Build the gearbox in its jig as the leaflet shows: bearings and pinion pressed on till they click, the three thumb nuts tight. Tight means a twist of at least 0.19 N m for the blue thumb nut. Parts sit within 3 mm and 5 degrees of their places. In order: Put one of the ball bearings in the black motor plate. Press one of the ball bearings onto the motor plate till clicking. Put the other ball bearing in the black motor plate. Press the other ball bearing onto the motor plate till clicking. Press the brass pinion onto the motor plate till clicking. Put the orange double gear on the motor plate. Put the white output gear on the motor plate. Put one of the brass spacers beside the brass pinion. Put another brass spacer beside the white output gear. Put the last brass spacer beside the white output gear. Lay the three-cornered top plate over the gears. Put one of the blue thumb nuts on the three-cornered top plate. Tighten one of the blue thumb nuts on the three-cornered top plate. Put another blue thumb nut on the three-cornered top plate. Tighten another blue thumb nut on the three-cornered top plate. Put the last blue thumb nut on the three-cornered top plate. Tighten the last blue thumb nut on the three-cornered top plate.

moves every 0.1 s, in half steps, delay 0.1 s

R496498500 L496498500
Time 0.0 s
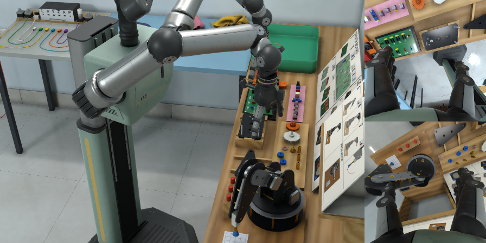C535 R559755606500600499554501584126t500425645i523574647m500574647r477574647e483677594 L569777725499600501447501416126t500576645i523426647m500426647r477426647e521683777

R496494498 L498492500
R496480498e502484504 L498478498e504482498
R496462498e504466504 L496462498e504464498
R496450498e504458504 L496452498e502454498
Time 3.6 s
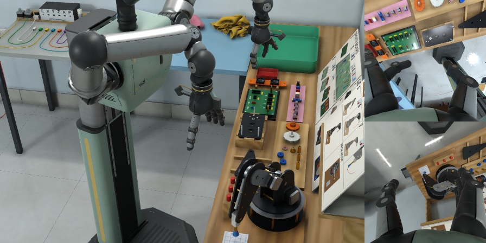C535 R506741574500600500554500584126t500425645i523574647m500574647r477574647e436659556 L569762725499600501447500416067t500548645i523398630m500464637r477398630e521669777

R413498450498500500500e417522474 Lt500490489
R415498450e419524478 Lt500494492
R426500457e434522484 Lt500497494
R443500467e449514495 Lt500499497
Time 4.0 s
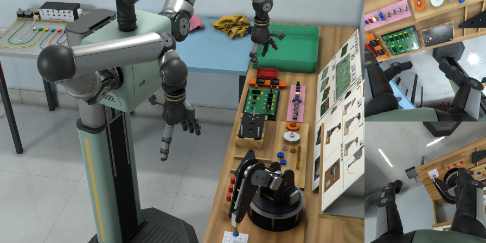C535 R488741564500600499554500584126t500425645i523574647m500574647r477574647e417664550 L569762725499600501447500416052t500537635i523398630m500467632r477398630e521669777

R468498481e472504501 Lt500498496
Lt500500503i500501500m500504499r500500499
R498498502 Lt500502503i500499499m500500501
Lt500499500i500499499m500500501
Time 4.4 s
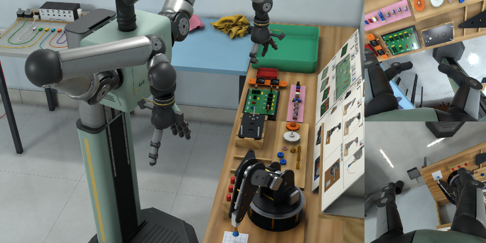C535 R482741560500600499554501584126t500425645i523574647m500574647r477574647e409666549 L569762725499600501447500415049t500535632i523399631m500468632r477399631e521669777

Lt500499497i500496496m500498500
Li500497497r500498498
R496498498 L496496500
R496496498 L494496501i500497497r500498498
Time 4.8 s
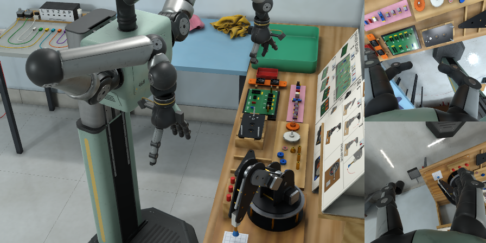C535 R482741560500600499554501584126t500425645i523574647m500574647r477574647e409666549 L569762725499600501447500416050t500535631i523399631m500467632r477402633e521669777

Lr500495495
R496498500
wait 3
L498498502500498500500
L498500504498494500500
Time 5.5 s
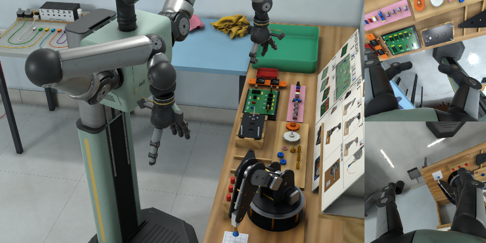C535 R482740560500600499554501584126t500425645i523574647m500574647r477574647e409666549 L568762725499600501447500416051t500535630i523400631m500467632r477402633e521669777

L499504506496488500500
L499506508494484501500
L501508508494480501500
L501512510492474501500
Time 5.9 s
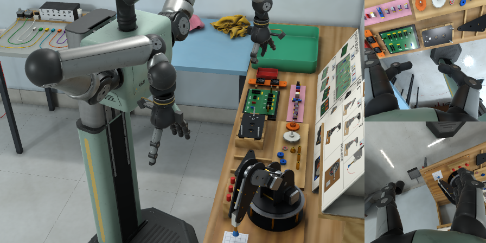C535 R482740560500600499554501584126t500425645i523574647m500574647r477574647e409666549 L568763726499600498454498411051t500535630i523400631m500467632r477402633e520671780

L501516510490470503500e499540528
L501520508488466505500e501548530
L501524506488464505500e500548526
L500528502489460507500e502552526
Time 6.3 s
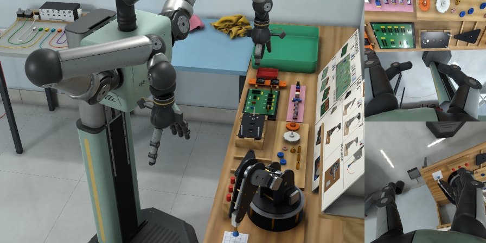C535 R482740560500600499554501584126t500425645i523574647m500574647r477574647e409666549 L569767727498600490475490404051t500535630i523400631m500467632r477402633e519679785

L500532496487458511500e506558525
L499536488487460513500e512560521
L498538482487460513500e514564517
L498540476489458515500e519568512
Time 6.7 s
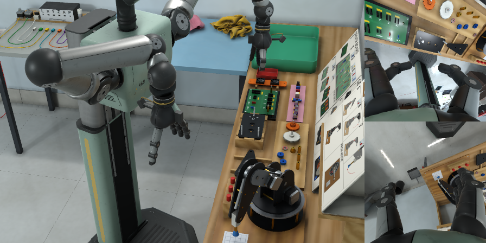C535 R482740560500600499554501584126t500425645i523574647m500574647r477574647e409666549 L569774726495598480506480402051t500535630i523400631m500467632r477402633e520691791

L495540468490460519500e526568503
L494540460492462521500e532570499
L495540452494464521500e537564490
L497538446496466520500e542558482
